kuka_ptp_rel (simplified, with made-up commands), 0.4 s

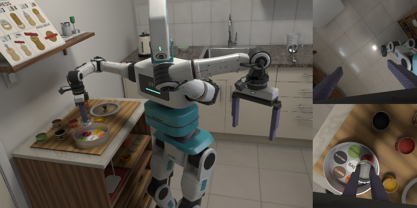R joints 97 83 -89 123 95 -97 71, 347 -373 113, 0 -1 -100, -52 -86 1, 26. L joints 120 2 61 117 50 98 51, 138 507 288, 0 0 -100, 0 -100 0, 128. Torso joints 374. Base. Camera 909 885 811, -59 -68 -44, -72 69 -9

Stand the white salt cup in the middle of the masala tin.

R: PTP_REL {A1 2.18, A2 -6.35, A3 -5.11, A4 2.40, A5 -0.52, A6 3.55, A7 8.48}
R: GRIP(30.9)
L: PTP_REL {A1 0.01, A2 0.01, A3 -0.01, A4 0.05, A5 0.00, A6 -0.03, A7 -0.06}
